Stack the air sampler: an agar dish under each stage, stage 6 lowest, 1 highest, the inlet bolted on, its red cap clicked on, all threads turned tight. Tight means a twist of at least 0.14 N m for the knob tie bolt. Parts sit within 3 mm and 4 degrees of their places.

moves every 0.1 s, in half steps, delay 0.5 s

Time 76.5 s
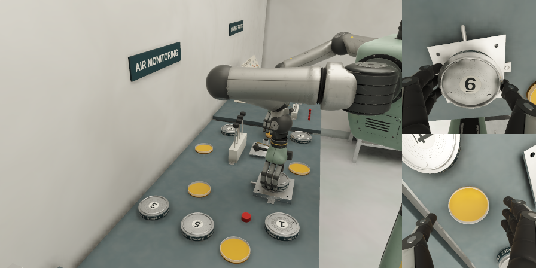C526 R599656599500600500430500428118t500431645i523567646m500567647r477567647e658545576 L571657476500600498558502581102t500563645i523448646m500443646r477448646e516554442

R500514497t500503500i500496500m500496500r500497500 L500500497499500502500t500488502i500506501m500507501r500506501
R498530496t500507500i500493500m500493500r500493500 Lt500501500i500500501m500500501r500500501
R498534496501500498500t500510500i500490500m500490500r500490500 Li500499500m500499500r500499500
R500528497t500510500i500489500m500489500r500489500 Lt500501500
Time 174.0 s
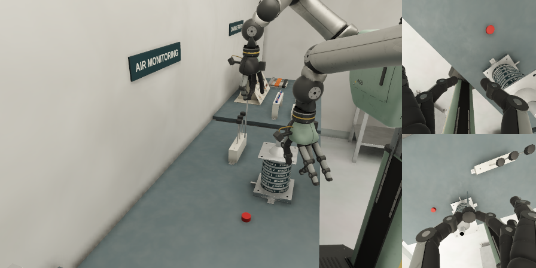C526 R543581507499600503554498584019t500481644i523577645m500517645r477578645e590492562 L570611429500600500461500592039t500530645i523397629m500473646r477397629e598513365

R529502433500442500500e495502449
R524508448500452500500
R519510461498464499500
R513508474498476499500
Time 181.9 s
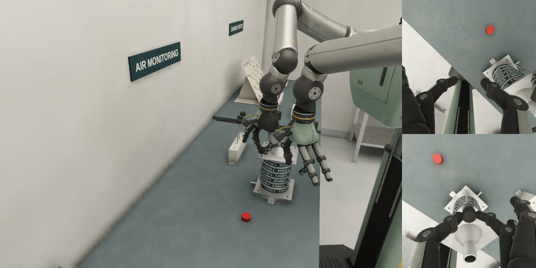C526 R552619470497600508454492588019t500481644i523577645m500518646r477578645e577507525 L570611428500600500461500592039t500530645i523397629m500473646r477397629e598513365

R502498501498498499500
R503490500
R503476500
R503466503
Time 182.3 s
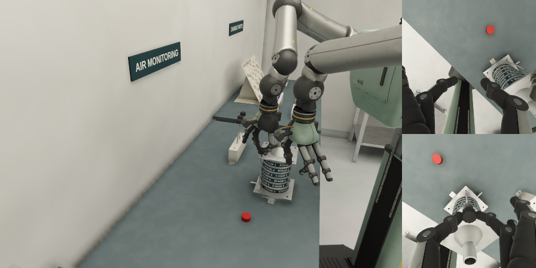C526 R552620470497600507454492588019t500482644i523577645m500518646r477578645e577507525 L570611428500600500461500592039t500530645i523397629m500473646r477397629e598513365

R503466503
R503474503
R502486501
R502494501
hold
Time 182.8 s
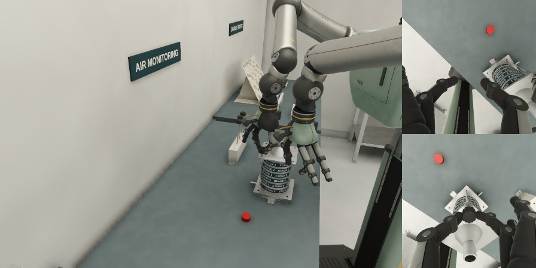C526 R552616470497600507453493588019t500481644i523577645m500518646r477578645e578505526 L570611428500600500461500592039t500530645i523397629m500473646r477397629e598513365

R503498503
R503500503
R503504503502500501500
R504512501503500503500
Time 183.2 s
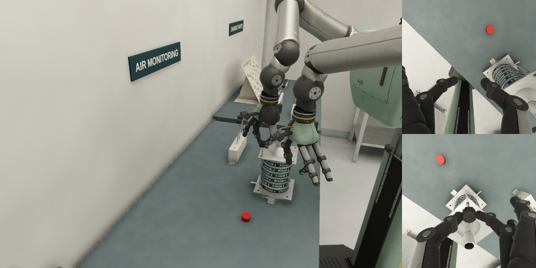C526 R552612470497600507453493588019t500481644i523577645m500518646r477578645e579503527 L570611428500600500461500592039t500530645i523397629m500473646r477397629e598513365

R504518501
R503520503
R500518503
R502514501
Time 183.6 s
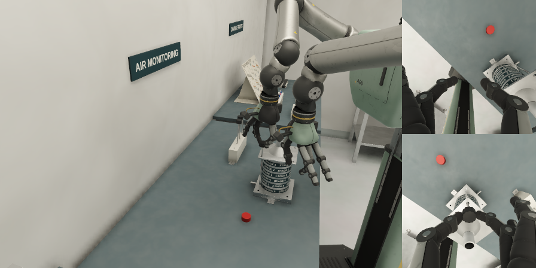C526 R552612470497600507453493588019t500481644i523577645m500518646r477578645e579503526 L570611428500600500461500592039t500530645i523397629m500473646r477397629e598513365

R503512503
R503510503
R502508504
R500506503
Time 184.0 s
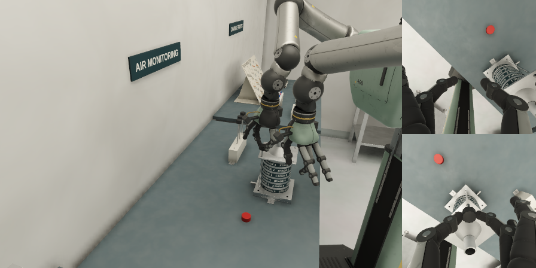C526 R552616470496600508453491588019t500481644i523577645m500518646r477578645e577506525 L570611428500600500461500592039t500530645i523397629m500473646r477397629e598513365

hold
R503504503
Rt500516493m500473487
hold
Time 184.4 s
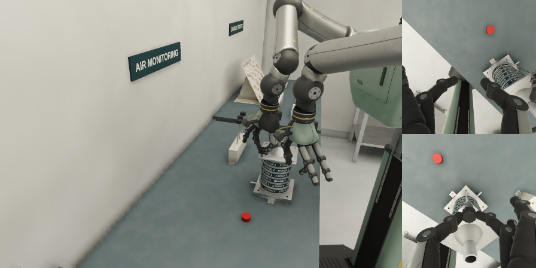C526 R552619470496600508453491588019t500481644i523577645m500518646r477578645e577507524 L570611428500600500461500592039t500530645i523397629m500473646r477397629e598513365

hold
R502496504
R503488505502500501500
R502476504
R503466503
R504468501
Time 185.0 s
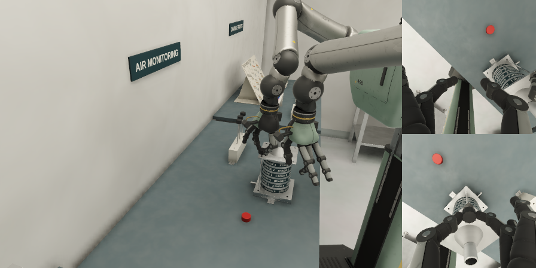C526 R552620469496600508453491588019t500481644i523577645m500518646r477578645e577508524 L570611428500600500461500592039t500530645i523397629m500473646r477397629e598513365

R504476501
R502486501
hold
hold
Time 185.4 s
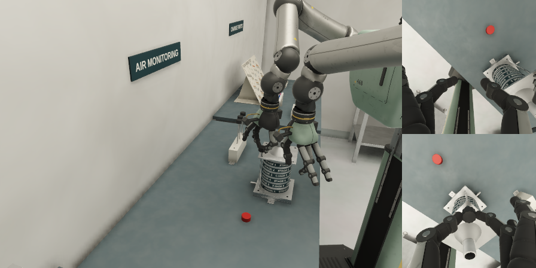C526 R552615470496600509453490588019t500481644i523577645m500518646r477578645e578505525 L570611428500600500461500592039t500530645i523397629m500473646r477397629e598513365

hold
R502506504498500499500
R502512504
R502518504
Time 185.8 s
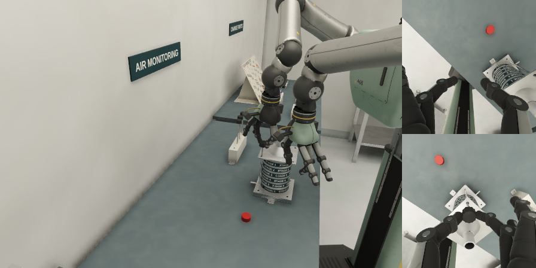C526 R552612470496600509453490588019t500481644i523577645m500518646r477578645e579503525 L570611428500600500461500592039t500530645i523397629m500473646r477397629e598513365

R502520501
R502518501
R503514503
R503510503
R503508503
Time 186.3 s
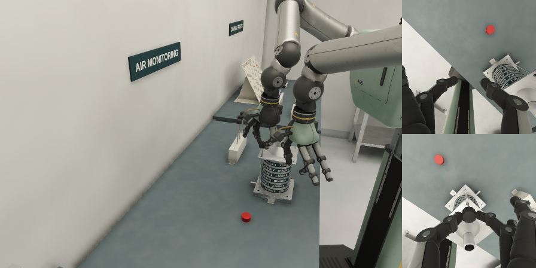C526 R552614470496600508453491588019t500481644i523577645m500518646r477578645e578505526 L570611428500600500461500592039t500530645i523397629m500473646r477397629e598513365

R502508501
R500506503
R502504504
hold
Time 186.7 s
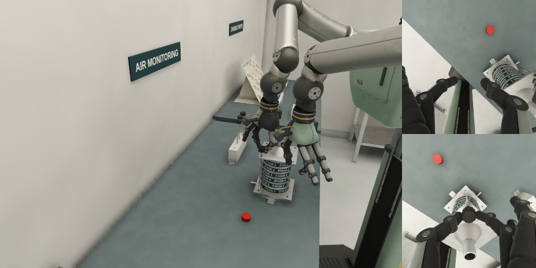C526 R552618470496600508453491588019t500481644i523577645m500518646r477578645e577507525 L570611428500600500461500592039t500530645i523397629m500473646r477397629e598513365

R503504503
hold
R503502503
R503498503500500497500
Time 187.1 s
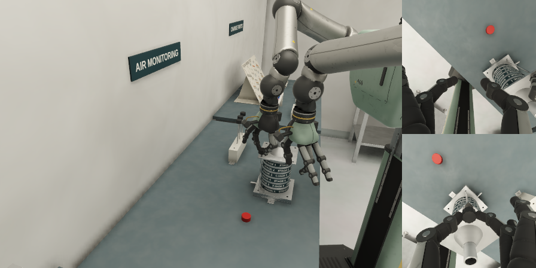C526 R552620470496600508453491588019t500481644i523577645m500518646r477578645e577508525 L570611428500600500461500592039t500530645i523397629m500473646r477397629e598513365

R503490503
R500476503501500498500
R503466503
R504466501
R503474503 L503498503
hold
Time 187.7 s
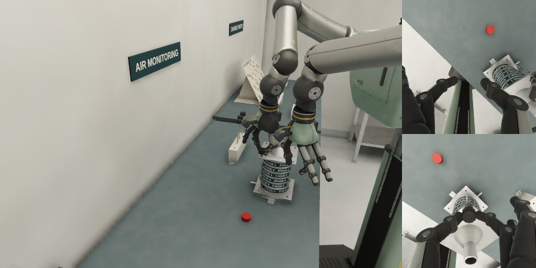C526 R552619470497600508453492588019t500481644i523577645m500518646r477578645e577508525 L570611428500600500461500592039t500530645i523397629m500473646r477397629e598513365

hold
R502498501
hold
hold
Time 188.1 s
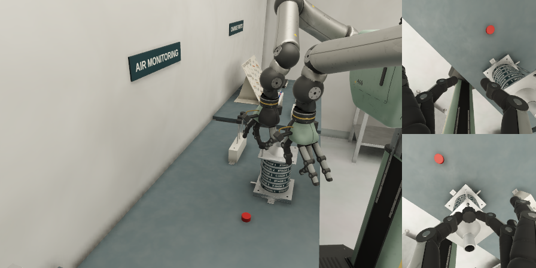C526 R552613470498600509453491588019t500481644i523577645m500518646r477578645e578504525 L570611428500600500461500592039t500530645i523397629m500473646r477397629e598513365

hold
R505506504497500503500
R505512504498500506500
R505516504498500506500
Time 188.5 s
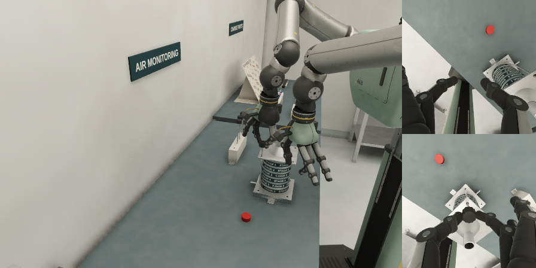C526 R552612470498600509453491588019t500481644i523577645m500518646r477578645e579504525 L570611428500600500461500592039t500530645i523397629m500473646r477397629e598513365

R503520503
R502520501
R502516501
R503510503
R503508503
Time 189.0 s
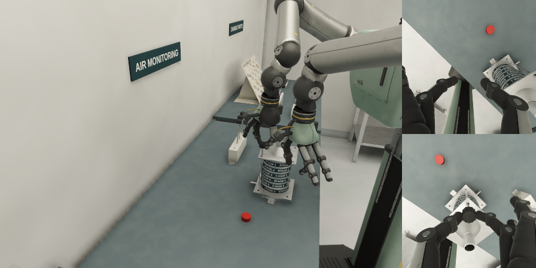C526 R552614470495600508453491588019t500481644i523577645m500518646r477578645e578505526 L570611428500600500461500592039t500530645i523397629m500473646r477397629e598513365

R500506503
R500506503
R503504503
hold
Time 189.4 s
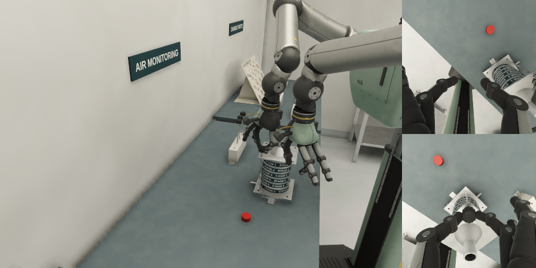C526 R552618470494600507453491588019t500481644i523577645m500518646r477578645e577507526 L570611428500600500461500592039t500530645i523397629m500473646r477397629e598513365

hold
hold
R502502504
R502506504498500499500
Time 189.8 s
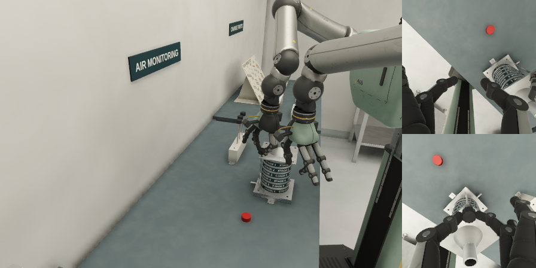C526 R552620470494600507453491588019t500481644i523577645m500518646r477578645e576508525 L570611428500600500461500592039t500530645i523397629m500473646r477397629e598513365

R500506503498502499500
R499506504498508499500
R502504504500520500500e497506497
R502500504500532500500
R500502503500536500500
